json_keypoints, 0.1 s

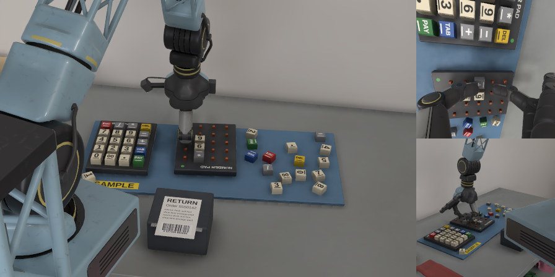R 700 52 54, 12 5 -99, 91 39 13, 24, tips 0 -25 158, 30 120 161, 0 22 160, -30 120 161. Camera -520 -524 998, 75 32 -58, 41 -91 3
{"arm": {"points": [685.2, 45.7, 173.3, 679.5, 43.3, 51.4, 719.6, 60.3, 57.2], "thumb": [0.0, -24.9, 157.7], "index": [30.3, 120.4, 160.9], "middle": [0.0, 22.3, 160.4], "ring": [-30.3, 120.1, 161.0]}}

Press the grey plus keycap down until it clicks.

{"arm": {"points": [699.1, 51.1, 170.3, 691.8, 48.2, 48.5, 732.3, 65.4, 53.7], "thumb": [0.0, -25.6, 157.8], "index": [30.3, 124.3, 156.9], "middle": [0.0, 22.7, 160.3], "ring": [-30.3, 123.6, 157.3]}}
